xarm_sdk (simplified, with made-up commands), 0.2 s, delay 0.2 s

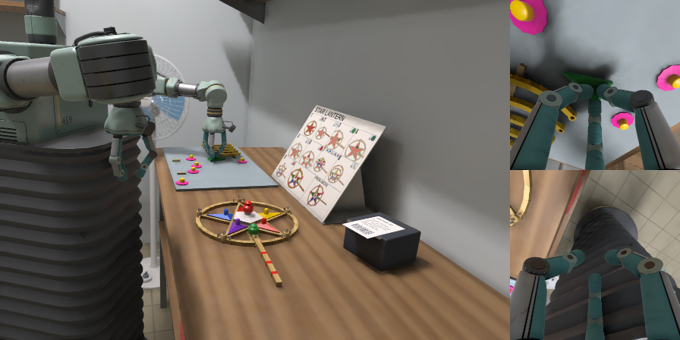R 267 -60 149, 0 0 -100, -89 -46 0, 31, tips 0 -24 147, 20 12 146, -21 12 146. L 268 596 39, 0 0 -100, 10 -99 0, 8, tips 0 12 146, 10 -6 145, -11 -7 145. Base. Camera 698 -838 418, -17 94 -28, 98 19 6
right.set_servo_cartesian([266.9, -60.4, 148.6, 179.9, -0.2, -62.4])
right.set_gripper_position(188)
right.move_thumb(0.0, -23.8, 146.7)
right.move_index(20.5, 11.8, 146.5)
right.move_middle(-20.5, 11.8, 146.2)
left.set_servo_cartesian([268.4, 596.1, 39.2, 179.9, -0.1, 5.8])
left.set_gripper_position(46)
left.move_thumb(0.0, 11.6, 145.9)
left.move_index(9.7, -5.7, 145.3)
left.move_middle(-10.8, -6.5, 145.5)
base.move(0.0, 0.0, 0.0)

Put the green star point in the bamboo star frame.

right.set_servo_cartesian([266.9, -60.7, 148.7, 180.0, -0.1, -62.4])
right.move_index(20.0, 12.1, 146.4)
right.move_middle(-20.1, 11.9, 146.2)
left.set_servo_cartesian([271.9, 589.0, 67.1, 179.8, 0.0, 6.9])
left.set_gripper_position(0)
left.move_thumb(0.0, 6.3, 143.4)
left.move_index(3.5, -2.1, 141.8)
left.move_middle(-4.3, -1.8, 141.8)
base.move(-0.1, 0.2, 0.0)
